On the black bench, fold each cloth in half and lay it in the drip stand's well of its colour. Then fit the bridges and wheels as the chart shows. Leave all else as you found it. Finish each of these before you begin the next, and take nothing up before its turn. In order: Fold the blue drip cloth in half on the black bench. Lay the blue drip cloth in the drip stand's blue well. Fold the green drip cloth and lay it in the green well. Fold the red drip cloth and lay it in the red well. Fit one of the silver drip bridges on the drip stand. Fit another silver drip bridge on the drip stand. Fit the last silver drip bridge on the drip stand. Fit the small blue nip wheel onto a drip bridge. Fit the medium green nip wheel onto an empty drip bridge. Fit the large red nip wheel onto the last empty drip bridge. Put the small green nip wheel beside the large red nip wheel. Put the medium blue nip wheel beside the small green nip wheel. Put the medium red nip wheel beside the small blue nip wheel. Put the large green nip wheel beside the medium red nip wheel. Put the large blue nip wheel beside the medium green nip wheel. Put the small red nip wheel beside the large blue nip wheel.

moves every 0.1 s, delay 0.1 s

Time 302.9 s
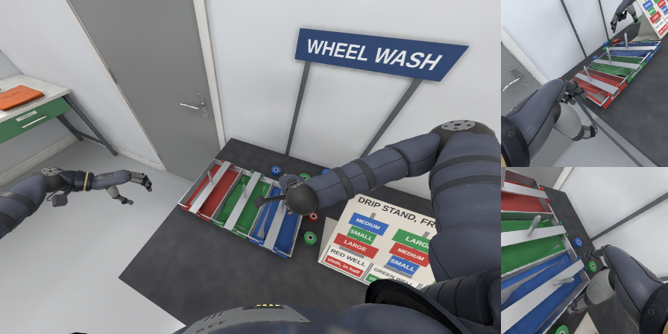C551 R532635329516599507494494600096t515488623i524605625m506606625r490540566l479539559e600558313 L400636331535593495425525439060t515491624i521416625m504416625r487416622l473414609e368579246 E492550

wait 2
R501500500
R505504502499503500500
R514511506496512500500e499499500
R527520512493523499500e498494502
R540525517493533499500e497492502
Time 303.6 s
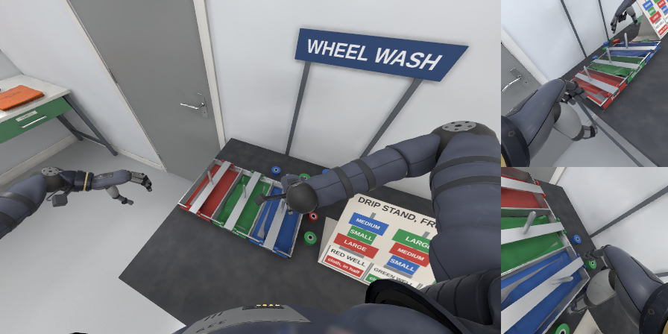C551 R536639331516599500506498600096t515488623i524605625m506606625r490540566l479539559e600557313 L400636331535593495425525439060t515491624i521416625m504416625r487416622l473414609e368579246 E492550

R549525520494541499500e498489502
R555521520496547498500e496488503
R554515518499548498500e496489503
R549510516503544498500e498491502
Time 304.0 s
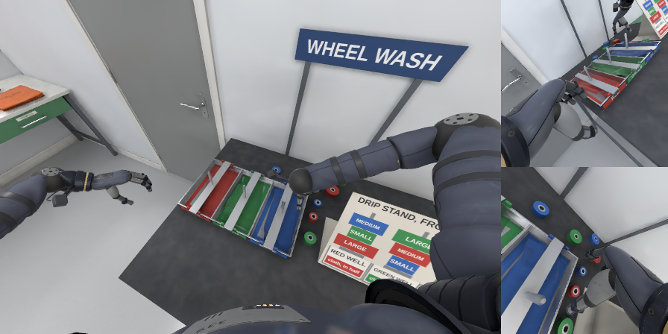C551 R558649338512598483565505576096t515488623i524605625m506606625r490540566l479539559e599553313 L400637331535593495425525439060t515491624i521416625m504416625r487416622l473414609e368579246 E492550

R540505513504537498500e498492502 Le500500500
R527501509504527498500e498494501
R514500504502514498500e498498501
Re499498501
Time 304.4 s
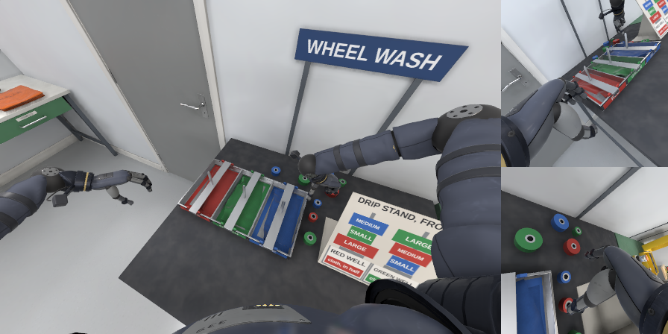C551 R573650343506599484593500536096t515488623i524605625m506606625r490540566l479539559e599549313 L400636331535593494425525439060t515491624i521416625m504416625r487416622l473414609e367579246 E492550

R500499500500500500500
hold
hold
R500500500
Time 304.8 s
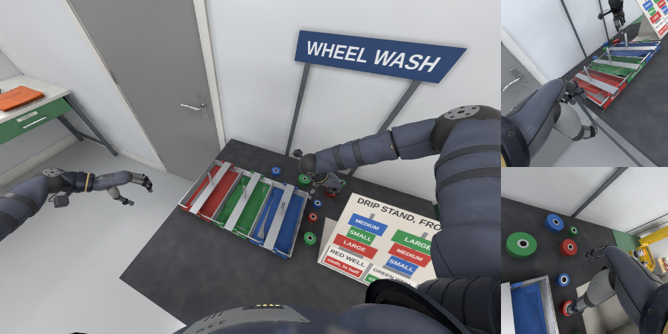C551 R573652344506598484594500535096t515488623i524605625m506606625r490540566l479539559e599551314 L400637331535593494425525439060t515491624i521416625m504416625r487416622l473414609e368579246 E492550

R500501500t500514502i500491501m500492500
R500502500t500517502i500487501m500488500e502504500
R500504500t500516501i500488500m500488500e502509498
R501506499t500511500i500490499m500488500e503509498
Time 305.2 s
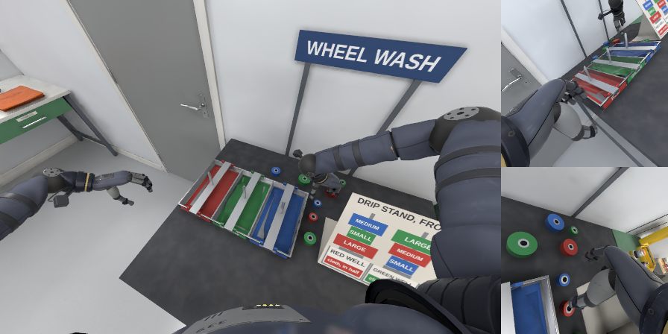C551 R573653344506598484594500535076t515503625i523592626m506596625r490540566l479539559e600553313 L400637331535593495425525439060t515491624i521416625m504416625r487416622l473414609e368579246 E492550

R501507499t500511500i500490500m500488500e501510499
R500507500t500507500i500488500m500488500e502512498
R500507500t500505500i500494500m500490500e502510498
R501507499t500503500i500495500m500495500e502509498
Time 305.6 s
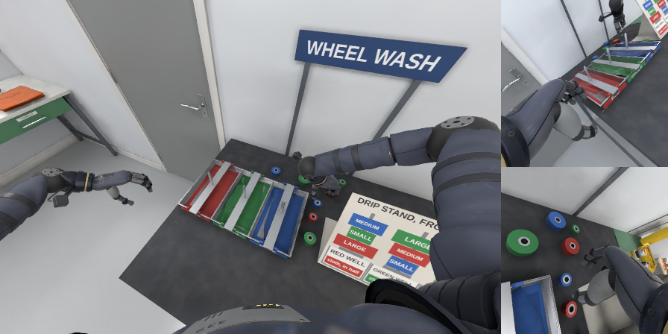C551 R573656343506598484594500535053t515513625i523580625m506582625r490540566l479539559e600557312 L400637331535593495425525439060t515491624i521416625m504416625r487416622l473414609e368579246 E492550

R501507499t500501500i500499500m500499500e503510497
R501507500t500505500i500496500m500498500r500500499l500500499e501511498
R501508500t500500499i500499500m500499500r500501500l500500501e501510498
R500507500t500505499i500497499m500496499r500500499l500500499e501509498
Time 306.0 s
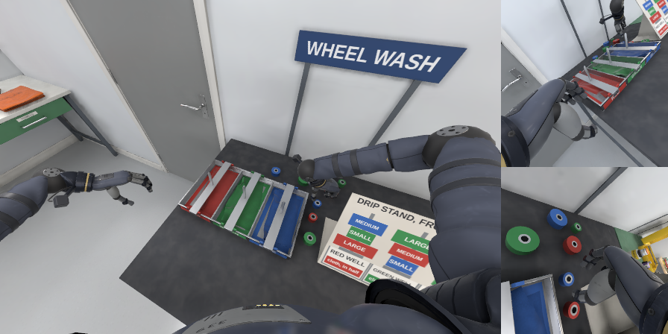C551 R574660343506598484594500535047t515516625i523578625m506579625r490540565l479539559e601562312 L400637331535593495425525439060t515491624i521416625m504416625r487416622l473414609e368579246 E492550

R501507499t500499500i500501500m500499500r500500501l500500501e501509498
R501507499e501509498
R501507500e502509497
R500507500m500501500e500509498
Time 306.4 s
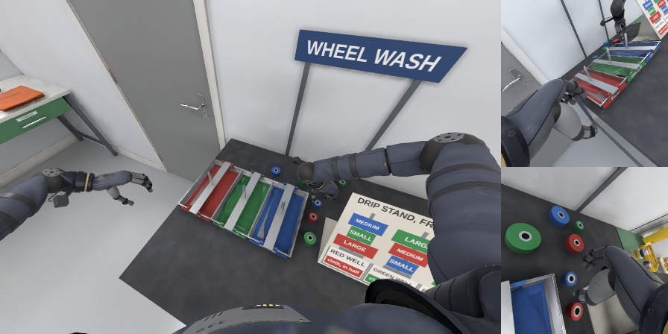C551 R574662343506598484594500535047t515515624i523578625m506578625r490540566l478539560e602564311 L400637331535593494425525439060t515491624i521416625m504416625r487416622l473414609e368579246 E492550

R500507500e500508498
R500506500
R501504499
R500503499
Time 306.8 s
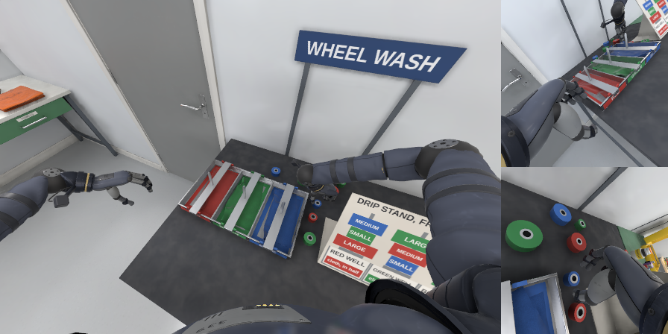C551 R574665343506598484594500535048t515515625i523578625m506579625r490540566l478539560e602568310 L400637331535593495425525439060t515491624i521416625m504416625r487416622l473414609e368579246 E492550

R500502500
R500501500
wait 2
R500500500
R500502500500500499500
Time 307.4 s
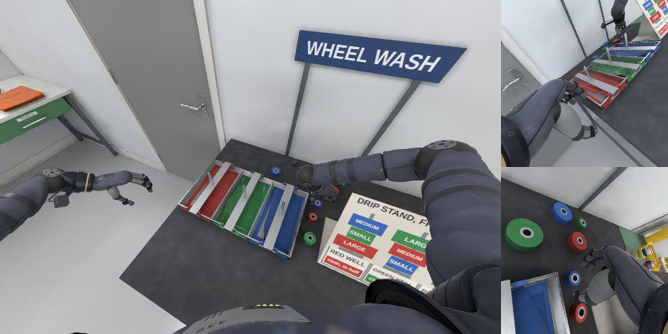C551 R574666343506598484594500535048t515515625i523578625m506579625r490540566l478539560e601568310 L400637331535593494425525439060t515491624i521416625m504416625r487416622l473414609e368579246 E492550

R500504500499500499500
R500505500
R500505500499501500500
R500505500498500499500
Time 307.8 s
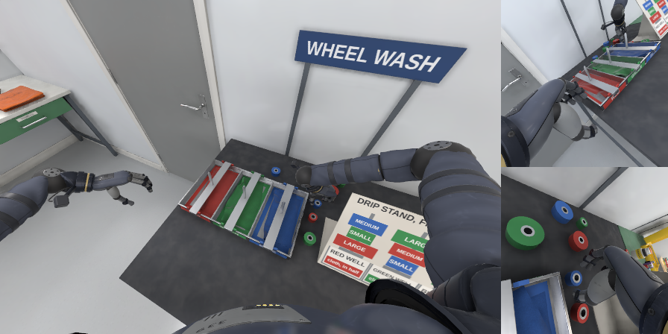C551 R574668343507598482594500534048t515515625i523578625m506579625r490540566l478539560e600570310 L400637331535593494425525439060t515491624i521416625m504416625r487416622l473414609e368579246 E492550

R500505500
R500506500
R500506500
R500505500
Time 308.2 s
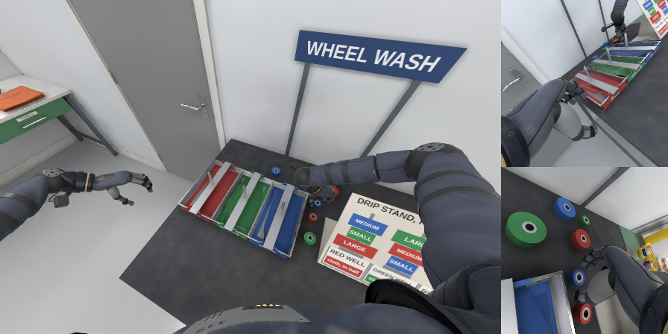C551 R574670343508598481594499535048t515515625i523578625m506579625r490540566l478539560e599571311 L400637331535593495425525439060t515491624i521416625m504416625r487416622l473414609e368579246 E492550

R500505500
R500506500
R500506500
R500505500
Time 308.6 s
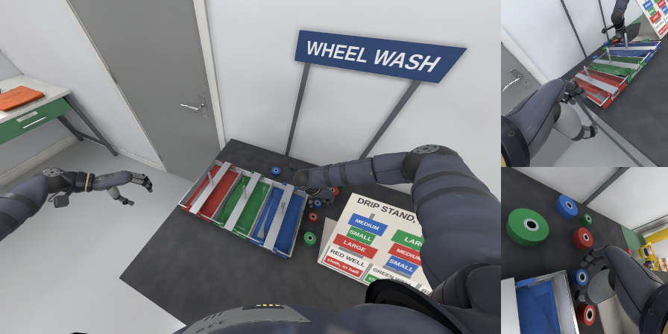C551 R574673343508598481594499535048t515515625i523578625m506579625r490540566l478539560e598573311 L400637331535593495425525439060t515491624i521416625m504416625r487416622l473414609e368579246 E492550

R500504500
R500503500
hold
R500501500
